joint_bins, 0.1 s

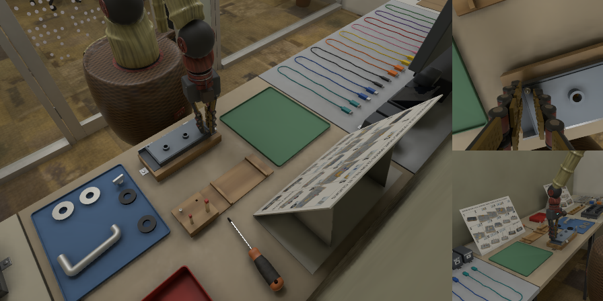R joints 14 -3 39 113 0 30 13, 424 -93 889, 0 0 -100, -46 -89 0, 15. Torso joints 192. Base. Camera 826 -517 1479, -39 50 -77, 80 60 -1

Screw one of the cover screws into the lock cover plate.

129 128 128 128 128 128 85 30 128 128 128 128
